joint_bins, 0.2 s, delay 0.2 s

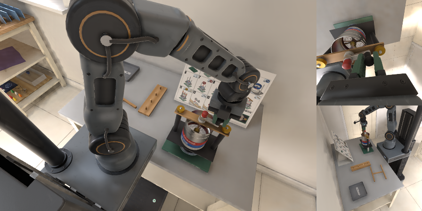R joints 50 2 120 -6 54 -45, 283 -287 286, -2 -10 -99, -2 -99 10, 23. Torso joints 509. Base. Camera -100 -217 741, 57 25 -78, 45 -89 5

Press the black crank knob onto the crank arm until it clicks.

129 126 130 129 125 127 1 128 128 128 128
